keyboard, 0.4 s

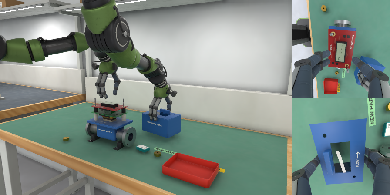R 73 298 1013, 0 100 0, -67 0 -74, 97, tips 0 -56 145, 12 58 147, -12 58 147. L -160 181 946, 0 100 0, 54 0 84, 54, tips 0 36 146, 12 -35 147, -12 -35 147. Base. Camera 404, 0 21 98, 100 0 0

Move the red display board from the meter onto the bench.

R> f19 x15 L> f30 w1 x16 thumb 0 -5 0 index 0 5 0 middle 0 5 0
